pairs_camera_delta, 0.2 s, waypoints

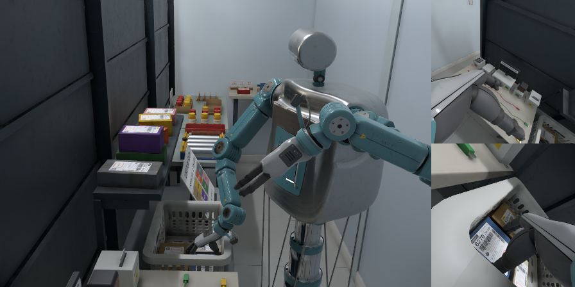R -42 441 1569, -1 91 42, -100 -1 0, 96, tips 16 -10 124, 21 104 124, 4 105 125. L 91 68 956, -43 35 83, 63 -55 55, 96, tips 15 12 123, 21 -106 124, 4 -106 125. Base. Camera 1751, 2 -94 -35

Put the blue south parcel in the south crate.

R: position x=-2 y=+0 z=+0 thumb thumb_x=-1 thumb_y=-8 thumb_z=-4 index index_x=+0 index_y=+7 index_z=-3 middle middle_x=+0 middle_y=+6 middle_z=-3
